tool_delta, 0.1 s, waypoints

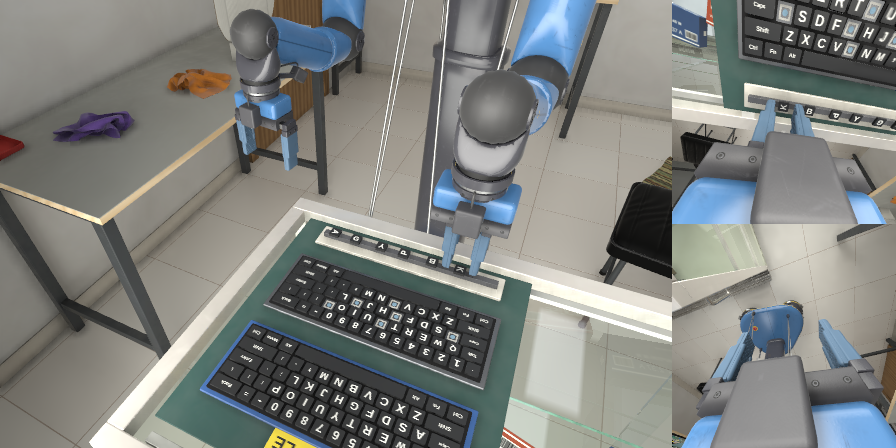R -138 468 748, -1 100 -1, -83 0 56, 94. L 163 445 435, 0 100 -1, -90 0 43, 26. Base. Camera 1485, -1 66 75, 100 2 0

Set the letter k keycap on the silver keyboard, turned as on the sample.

R500500500500499500500 L500500511500499500500 B500500500
